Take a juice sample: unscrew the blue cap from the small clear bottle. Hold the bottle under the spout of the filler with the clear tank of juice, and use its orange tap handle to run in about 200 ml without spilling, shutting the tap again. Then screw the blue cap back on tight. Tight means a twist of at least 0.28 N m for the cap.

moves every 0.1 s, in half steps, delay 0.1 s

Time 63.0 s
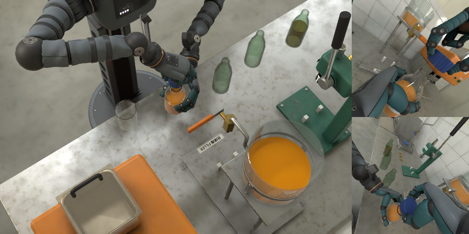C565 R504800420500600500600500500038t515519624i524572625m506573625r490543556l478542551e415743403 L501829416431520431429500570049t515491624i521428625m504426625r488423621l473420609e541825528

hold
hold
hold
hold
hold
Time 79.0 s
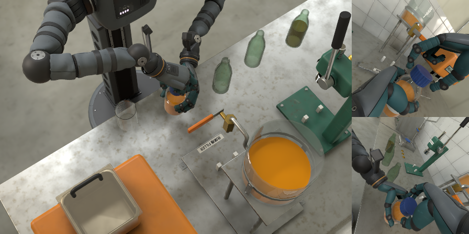C565 R504813420500600500600500501057t515510624i524583625m506583625r490540566l478539559e418751399 L501829416431521431429499570048t512490623i520427625m504426626r487422622l472419609e541825528

hold
R498500502i500495500m500495500
Rt500504500i500496500m500495500
Rt500504500i500496500m500495500
Ri500496500m500495500
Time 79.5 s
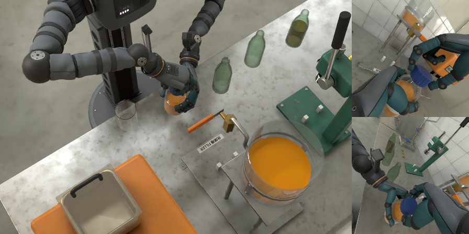C565 R504814421500600500600500501045t515517624i524576625m506576625r490540566l478539559e418751399 L501829416431521431429499570048t512490623i520427625m504426626r487422622l472419609e541825528

Rt500504500i500496500m500501500
Rt500505499i500498500m500497499
Rt501518496i499493499m500491497r500500498l501500498
Rt502530492i498486497m500484495r500500497
R498500502500516500500t503532490i498484496m500483494l501500497 Lt503467495l501503500
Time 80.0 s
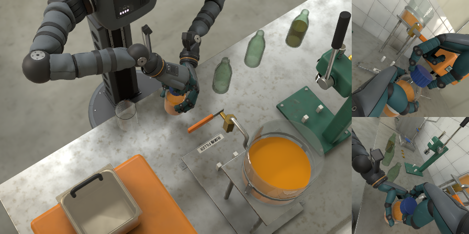C565 R504814420500600500600500501040t516520624i524574625m506575625r490540565l479539559e418751399 L501829416431521431429500570048t512490623i520427625m504426626r487422622l472419609e541825528

R498500502500542500500t503532490i498483496m500481494r500500497
R499500504500560500500t503532490r500500497l500500498
R499500504500572500500t503530491i498485497m499483495l500500498
R500500502500586500500t502523494i499489498m499487496r500500497l500500498
R500500502500596500500l500501498
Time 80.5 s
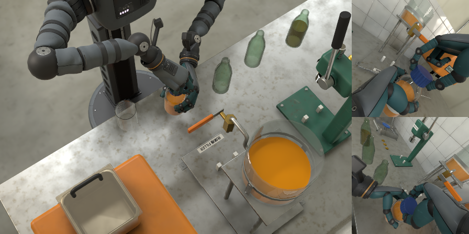C565 R504814420500600500588500453039t515521624i524573625m506574625r491540561l479540555e427746401 L501829416431521431429500571048t512490623i520427625m504426626r487422622l472419609e541825528

R500500502500602500500r500500497l500501498
R498502502500604500500t503527492i498487497m500485496l500501498e602478537
R498502502500606502500t503525493i498488497m500486496r499501498l500501498
R498500502500606502500t503526493l500501498
R497500504500606500500t502524494i498489498
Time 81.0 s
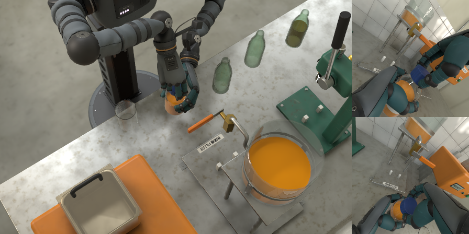C565 R505814420500600500510500400039t515520624i524573625m507574625r490541557l478541552e453742410 L501829416431521431429499570048t512490623i520427625m504426626r487422622l472419609e541825528

R496500501500604500500t503528492i498487497m499485496r500501499
R496502501502604500500t503531490i498485497m499483495e549514527 Lt504467495m500510497r501504500
R496502501502604498500t503533489i498484496r500502499
R497500504500604498500e531556496
R495500503500602500500
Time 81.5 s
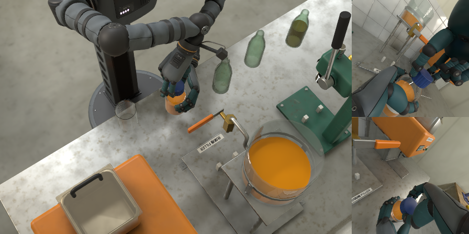C565 R505814420500600499421499438038t516520624i524573625m506574625r490542556l478542551e466750416 L501829416431521431429500570048t511490623i520428625m504426626r488422622l472418609e541825528

R496502501502596498500
R496502501500586498500 Lt506467495l500504501
R496500501500572498500
R496500501500562498500
R496500501501554496500t508533489m499482494e491504491 Lt508468495r500505499l499503500
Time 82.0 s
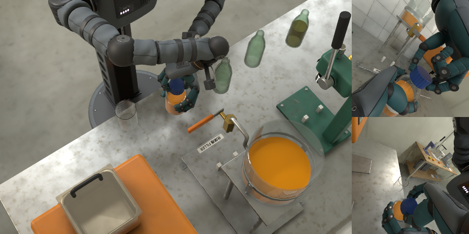C565 R504814420499600499401499514038t511520624i524572624m507575625r490543556l478542551e468757414 L501829416431521431429500571046t511489623i521429625m504427626r488422622l472418609e541825528

R498500502501546496500t511534489i497487497
R498498502500540498500
R497500504500532498500t515534489 Ll500504501
R498500502501518496500
R498500502
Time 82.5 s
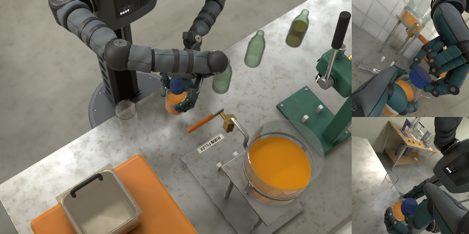C565 R504814421498600500412499548038t508520624i524571624m508574625r490543556l478542551e466757412 L501829416430521431430500571045t511488623i521429625m504427626r488422622l472417609e542825528

Rt517535488i497487497m498481494
Lt509469495l500503500
R496500501500500500500
Rt518535488
hold
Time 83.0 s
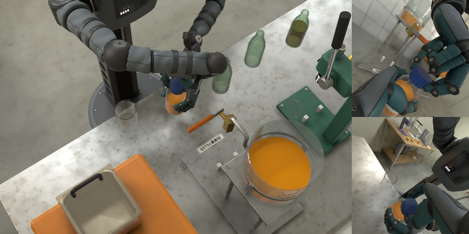C565 R504814420498600500412498547038t510520624i524571625m508574625r490543556l478542551e466757412 L501829416430520432430500572045t512488623i521429625m504427626r488422622l472418609e542825528

hold
Rt513527493i498490498m498486496
Rt505509499i499497500m499495499
Rt500499500i500501500m500501500
Rt500499500i500502500
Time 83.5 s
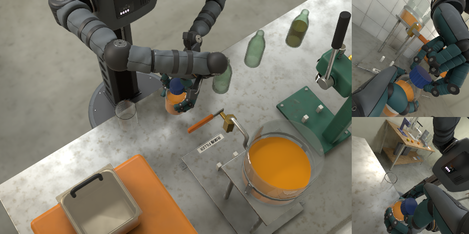C565 R504814421498600500412498547039t510519624i525571625m507574625r490543556l478542551e466757412 L501829416430521432430500572045t512488623i521429625m504427626r488422622l472418609e542825528

Rt501500500i500503500m500503500
Rt501500500i500503500m500503500
Rt501496499i500506500m500506500r500499501l500499501
Rt503491499i499511500m500510500r500498504l501498503
Rt505488500i499512501m499511500r500499504l500498505 Lt503469495l500503500
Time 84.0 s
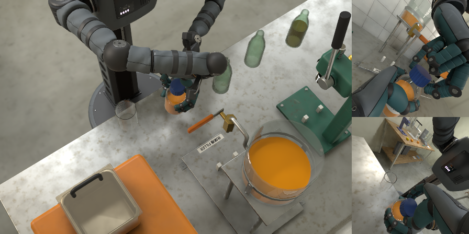C565 R504814421498600500412498548050t510513624i525577625m508579625r490542557l478541551e465757412 L501829416431521431429500570045t516488623i520428625m504427625r488423622l472419609e541825528

Rt504492500m499507500r500499507
Rt502498501i500504500m499502500
Rr500499505l501500502
R498496502r500500502 Lt501469495r500504499l501503500
R498478502500502498500r500500502l501500502
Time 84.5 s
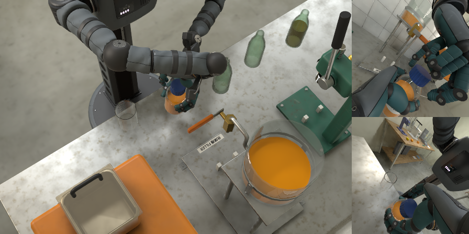C565 R504814421499600500412499548067t514505624i524587625m506588625r490540565l478539557e465757412 L501829416431521431429499570045t516488623i520428625m504427625r488423622l472420609e541825528

R496460501r500500501l500500502
R484450496500498498500
R475448490500492498500l500500502e483454506 L496498501
R464458487500480500500e479448507 L492500503500494498500t501470495
R454472483500470500500e474460500 L487502504500488498500
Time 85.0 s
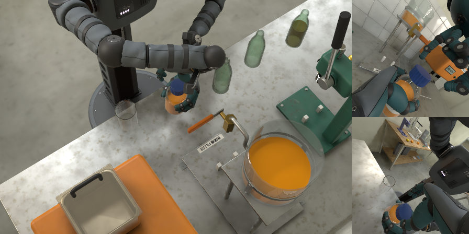C565 R501803419500600500411500545067t514506625i524587625m506587625r490540566l479539559e461747413 L501829416431521430429500570045t515488623i520428625m504427625r488423622l472419609e540826528

R449482478500466500500e465474491 L481502505500484500500
R443488475500466500500e460480486 L477506507500478500500
R441490475500466500500e456482485 L475508508500472500500
R443490475498466502500e455476491 L475510508502470500500t500470495
R447490476498466502500e458470500 L475518508502472500500
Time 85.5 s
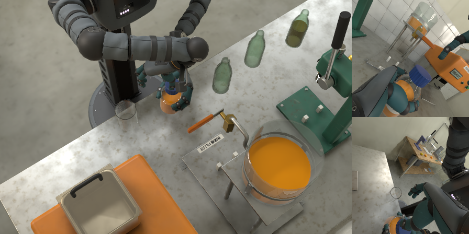C565 R487799413500600500401500514067t514506625i524587625m506587625r490540566l479539560e448739410 L497831417447521418416499554045t514488623i520428625m504427625r488423622l472419609e520836532

R451490479500468500500e459470504 L479526507500478498500
R456492481500474500500e461472506 L485538506500488498500
R462494484500478502500e468474509 L492546503500496500500
R470494487500480502500e475480508 L497544504
R477494491500486500500e479486505 L499534504
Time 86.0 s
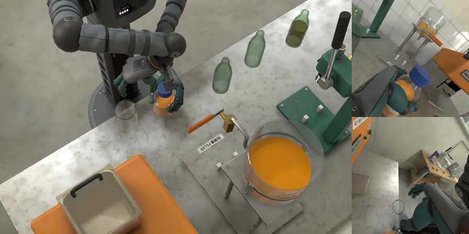C565 R475797407500600500401500487067t514506625i524587625m506587625r490540566l479539560e437731412 L493841418459521411409500542045t513488623i520428625m504427625r488423622l472419609e505838535

R486496498500492500500 L500522502
L500514502
hold
hold
L499500504
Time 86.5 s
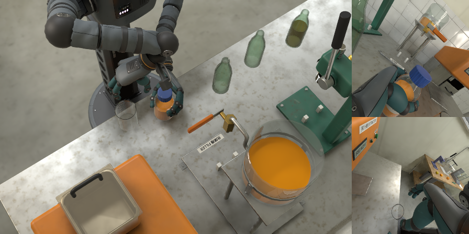C565 R472796406500600500402500482067t514506625i524587625m506587625r490540566l479539560e435730412 L493846418459521411409500542045t513488623i520428625m504427625r488423622l472419609e504838536

R500500502
hold
R500498502
hold
hold
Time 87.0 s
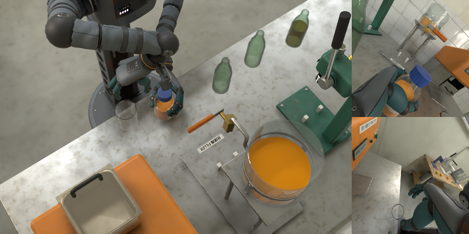C565 R472796406500600500402500482067t514506625i524587625m506587625r490540566l479539560e436730412 L493846418459521411409500542045t513488623i520428625m504427625r488423622l472419609e504838536

hold
R500500502 L500502502t500485499i500509499m500505499r500502500l500502500
Lt499500500i500501500m500501500r500501500l499500500
Lt500501500i500499500m500499500r500499500l500499500
Lt500501500i500499500m500498500r500498500l500498500
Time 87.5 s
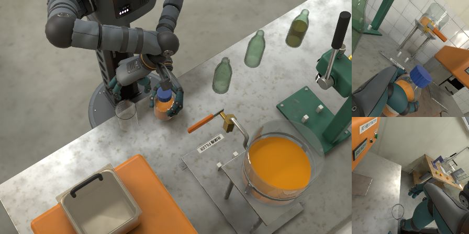C565 R472796406500600500402500482067t514506625i524587625m506587625r490540566l479539560e436731412 L493846418459521411409500542048t513490623i521427625m504427626r488422622l472418608e504838536

Li500498500m500498500r500497500
Lt500502500i500498500m500497500r500497500l500498500
Lt501507501i500488500m500488500r500492500l500493500
Lt502514501i500480500m500483500r500488500l501492500
Lt502518500i500479500m500481500r500484500l500490498
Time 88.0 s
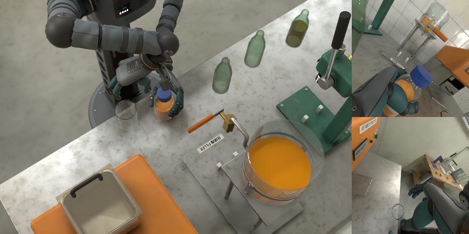C565 R473796406500600500402500482067t514506625i524587625m506587625r490540566l479539560e436731412 L493846418459521411409499542062t513495624i521419625m504419626r488416622l472412609e504838536

R500498502 Lt501512500i500487500m500486499r500487500l500493497
Lt501503500i500494500m500492499l499493497
Lt500496501
L502498510
L510494528l500498499
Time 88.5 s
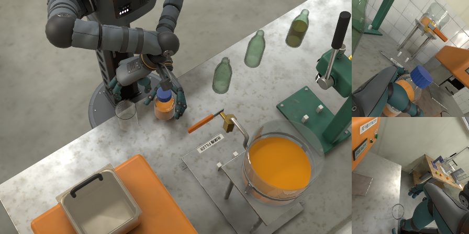C565 R473796405500600500402500482067t514506625i524587625m506587625r490540566l479539560e436731412 L493846418459521411409499542091t515507624i521401625m504401625r488401622l472401605e504838536

L521492548t500499500
L529490563
L532484571e526466569
L531476575e516458573
L529468567e496454568
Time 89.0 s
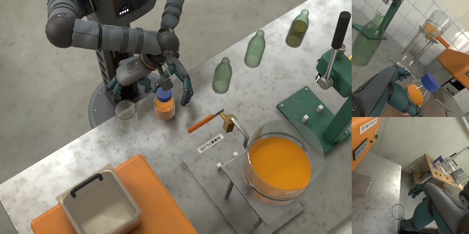C565 R473796406500600500402500482067t514506625i524587625m506587625r490540566l479539560e436731412 L500843433459522411409499542090t515506624i521401625m504401625r488401622l472400605e509829554

L522462556e490458557
L518462543
L513468534
L509476522
hold
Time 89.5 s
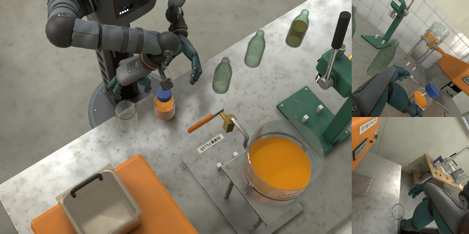C565 R473796406500600500402500482067t514506625i524587625m506587625r490540566l479539560e436731412 L506834446459522411409499542090t515506624i521401625m504401625r488401622l472400605e510820565

L500498502
hold
L498500502
hold
hold
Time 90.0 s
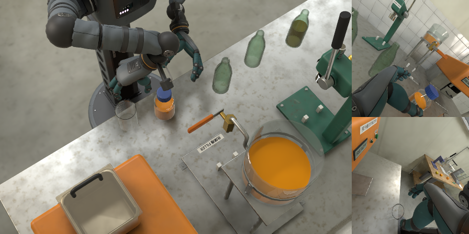C565 R473796406500600500402500482067t514506625i524587625m506587625r490540566l479539560e436731412 L507833447459521411409499542090t515506624i521401625m504401625r488401622l472400605e510819565

L498500502
hold
hold
hold
hold
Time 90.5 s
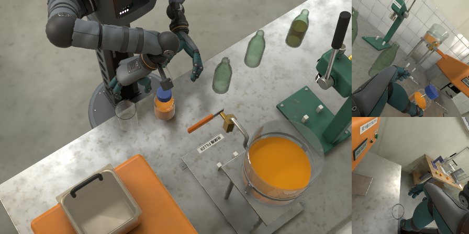C565 R473796406500600500402500482067t514506625i524587625m506587625r490540566l479539560e436731412 L506833447459521411409499542090t515506624i521401625m504401625r488401622l472400605e510819565

hold
hold
hold
hold
hold
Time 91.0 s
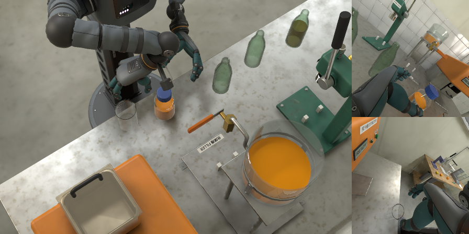C565 R473796406500600500402500482067t514506625i524587625m506587625r490540566l479539560e436731412 L506833447459521411409499542090t515506624i521401625m504401625r488401622l472400605e510819565

hold
hold
hold
hold
hold
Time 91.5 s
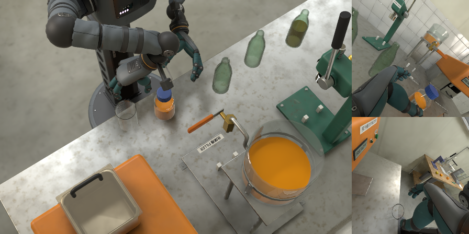C565 R473796406500600500402500482067t514506625i524587625m506587625r490540566l479539560e436731412 L506833447459521411409499542090t515506624i521401625m504401625r488401622l472400605e510819565

done
